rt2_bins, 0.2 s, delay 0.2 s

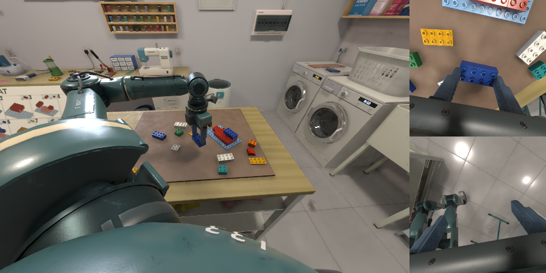R 302 -413 229, 0 0 -100, 0 -100 0, 110. L 369 374 92, -2 0 -100, -20 -98 0, 57. Base. Head 45 41. Camera 89 60 458, 53 53 -66, 71 -71 0

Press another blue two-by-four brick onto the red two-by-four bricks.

0 128 128 128 128 128 128 0 161 115 133 129 128 131 147 128 128 128 128 128
